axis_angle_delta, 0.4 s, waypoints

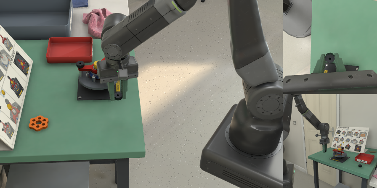R 451 133 908, 0 0 -100, 66 75 -1, 24. Base. Camera -82 912 1705, 38 -66 -64, -85 -52 3

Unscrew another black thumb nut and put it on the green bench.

position: 0.0 -0.1 -4.7; rotation: 0.01 -0.02 -1.00 12.6; gripper: 2.0
base: 0.0 0.0 0.0
